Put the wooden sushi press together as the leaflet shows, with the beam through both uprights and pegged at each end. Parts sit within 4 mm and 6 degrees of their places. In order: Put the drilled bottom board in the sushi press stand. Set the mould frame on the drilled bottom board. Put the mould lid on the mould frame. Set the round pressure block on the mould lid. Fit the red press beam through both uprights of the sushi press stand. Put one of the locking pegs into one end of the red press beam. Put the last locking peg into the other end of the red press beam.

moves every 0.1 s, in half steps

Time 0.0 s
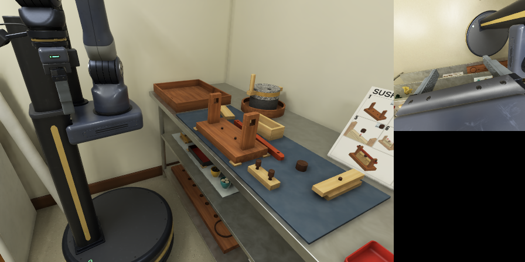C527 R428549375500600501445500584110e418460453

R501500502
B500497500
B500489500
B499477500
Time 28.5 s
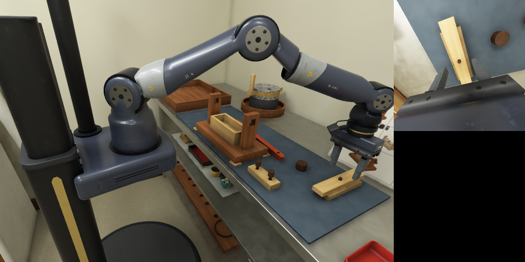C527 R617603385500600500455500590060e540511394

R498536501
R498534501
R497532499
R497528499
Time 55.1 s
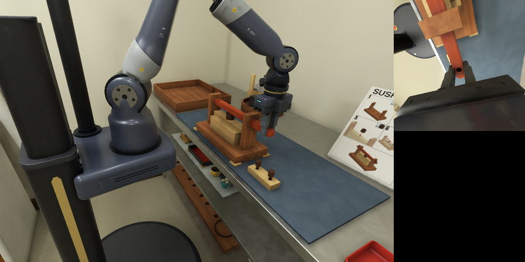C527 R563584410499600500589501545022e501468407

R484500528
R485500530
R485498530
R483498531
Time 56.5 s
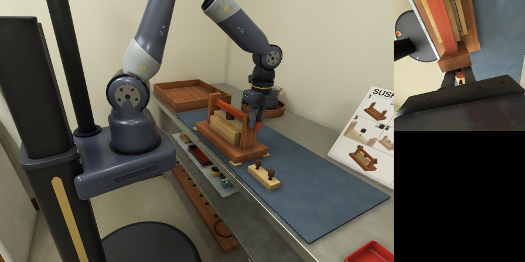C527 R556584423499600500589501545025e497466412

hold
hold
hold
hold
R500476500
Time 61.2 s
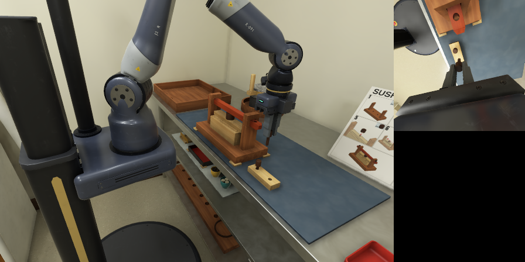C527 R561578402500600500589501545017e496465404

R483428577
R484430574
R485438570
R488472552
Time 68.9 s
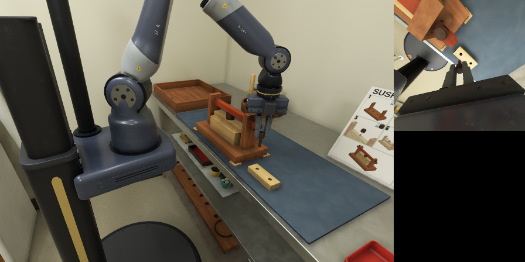C527 R556581405500600499600500496017e495465405

R485420537501494502500
R483426545500494500500
R478434555500490500500
R475440565502488499500
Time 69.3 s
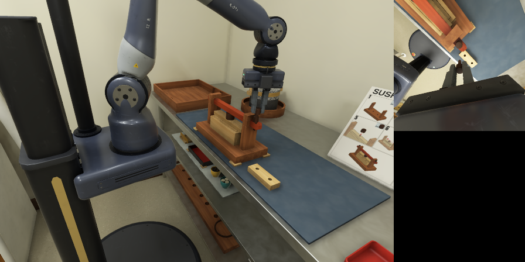C527 R553565415500600499600500501017e482460407

R470448577502486499500
R465458587501486502500
R462466596501484502500
R462478598500484500500
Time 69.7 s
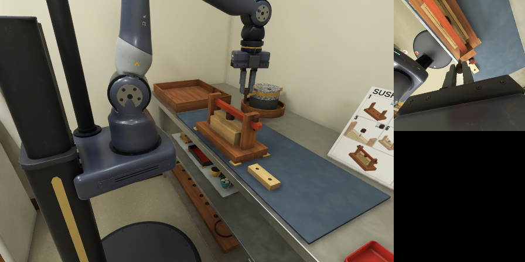C527 R545555433500600499599500512017e474458410

R461488599500484500500
R461494599503482501500
R461498601503482501500
R461500601500484500500
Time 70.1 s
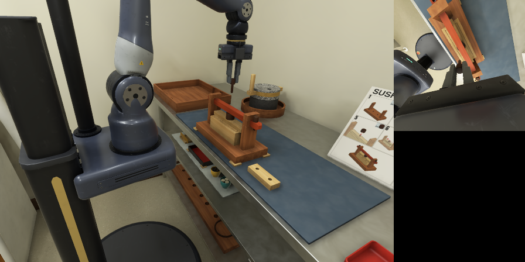C527 R537553455500600499597500525017e472458414

R461500599500484500500
R462498598503482501500
R463500600503482501500
R462506598502484499500
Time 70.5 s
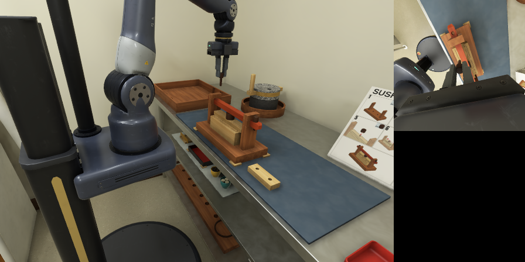C527 R529553474500600499593500536017e474460422

R467526580500486500500
R475544561501490502500
R488550535503494501500
R494544514
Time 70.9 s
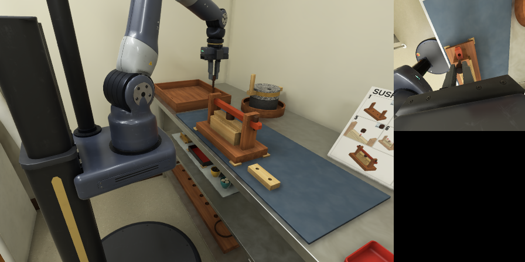C527 R523561490500600499590501544017e478463431

R498526501
hold
hold
hold
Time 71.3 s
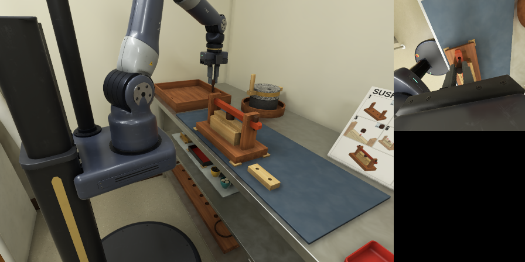C527 R523564491500600499589500545017e478464432

R499510498
R499520498
R499522498
R499518498498500501500
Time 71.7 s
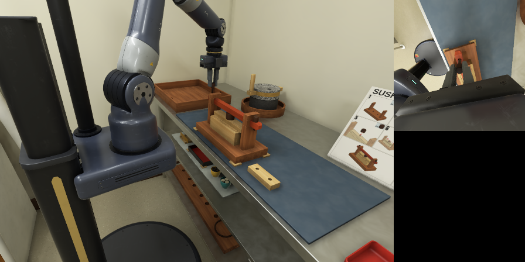C527 R523568491500600499589501545017e479464434

R499514498
R501512497
R501514496
R499518496
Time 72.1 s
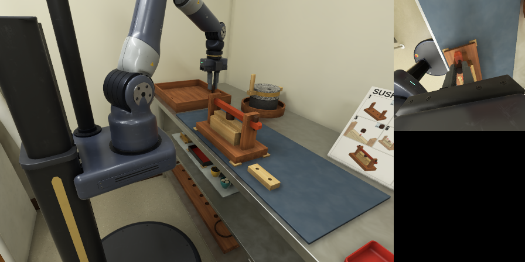C527 R523572490499600498589501545017e481465435

R499524498
R500526500
R499524498
R499522498
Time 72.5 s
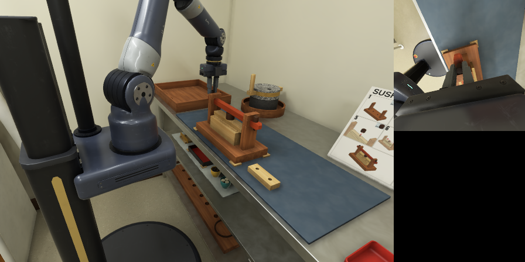C527 R523577490500600498589501545017e482467438

R499514498
hold
hold
R499500498500500500514
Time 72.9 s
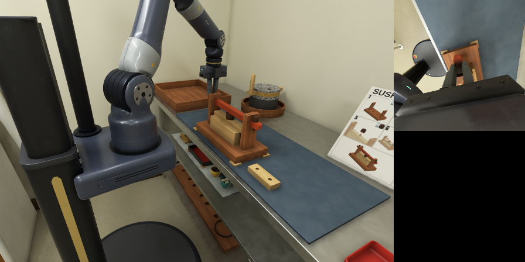C527 R523578491500600498589501545017e483467438

hold
hold
hold
R499494498
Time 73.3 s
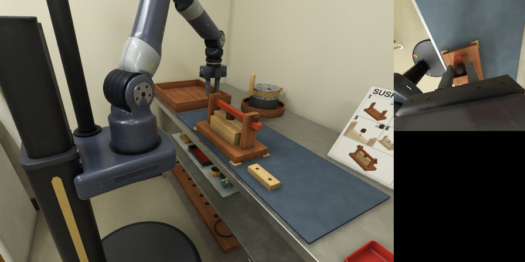C527 R522578491500600498589501545031e483467438

R501478497
R501458497502500499540
R499440498
R495430497
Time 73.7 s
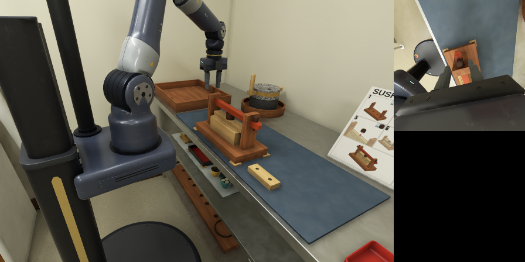C527 R523568491500600499589500545048e480465435

R489428493
R482426489
R470428485
R462434479
